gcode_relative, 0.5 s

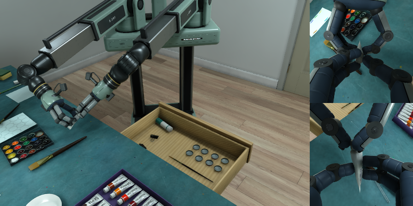R 659 -361 178, 39 65 -65, 91 -15 39, 8, tips 0 -18 129, 12 8 130, -12 7 130. L 640 -331 210, 16 -75 -64, -91 14 -39, 1, tips 0 10 145, 12 -8 147, -12 -8 146. Camera 1404 -72 734, -83 1 -55, 5 100 -5

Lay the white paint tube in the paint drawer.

T1 G91 G1 X0.0 Y0.0 Z0.0 A0.0 B0.0 C0.0 S0.0
T2 G91 G1 X3.0 Y1.3 Z-1.0 A23.5 B-34.5 C-44.1 S0.0
